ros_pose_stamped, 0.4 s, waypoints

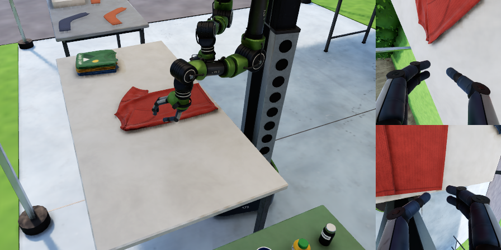R 252 -4 158, 18 -50 -85, 30 -79 53, 30, tips 0 -24 145, 12 23 146, -12 23 147. L 484 324 157, 58 -33 -74, -65 37 -67, 31, tips 0 24 145, 12 -24 146, -12 -24 146. Base. Camera 583 1340 912, -16 -77 -62, -98 20 0
right_pose: {position: {x: 0.2523, y: -0.0037, z: 0.1576}, orientation: {x: 0.946, y: 0.171, z: 0.045, w: 0.271}}
right_gripper: {position: 0.0302}
right_thumb: {thumb_x: 0.0000, thumb_y: -0.0240, thumb_z: 0.1453}
right_index: {index_x: 0.0115, index_y: 0.0232, index_z: 0.1464}
right_middle: {middle_x: -0.0115, middle_y: 0.0234, middle_z: 0.1465}
left_pose: {position: {x: 0.4843, y: 0.3244, z: 0.1571}, orientation: {x: -0.470, y: 0.806, z: -0.311, w: 0.180}}
left_gripper: {position: 0.0307}
left_thumb: {thumb_x: 0.0000, thumb_y: 0.0242, thumb_z: 0.1453}
left_index: {index_x: 0.0115, index_y: -0.0237, index_z: 0.1464}
left_middle: {middle_x: -0.0115, middle_y: -0.0236, middle_z: 0.1463}
base: {forward: 0.0000, left: 0.0000, turn_left: 0.000}

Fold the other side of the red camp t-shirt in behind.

right_pose: {position: {x: 0.2516, y: -0.0041, z: 0.0937}, orientation: {x: 0.946, y: 0.171, z: 0.045, w: 0.270}}
right_gripper: {position: 0.0300}
right_thumb: {thumb_x: 0.0000, thumb_y: -0.0245, thumb_z: 0.1452}
right_index: {index_x: 0.0115, index_y: 0.0236, index_z: 0.1469}
right_middle: {middle_x: -0.0115, middle_y: 0.0238, middle_z: 0.1471}
left_pose: {position: {x: 0.4834, y: 0.3244, z: 0.0943}, orientation: {x: -0.470, y: 0.806, z: -0.310, w: 0.180}}
left_gripper: {position: 0.0303}
left_thumb: {thumb_x: 0.0000, thumb_y: 0.0244, thumb_z: 0.1452}
left_index: {index_x: 0.0115, index_y: -0.0233, index_z: 0.1463}
left_middle: {middle_x: -0.0115, middle_y: -0.0232, middle_z: 0.1462}
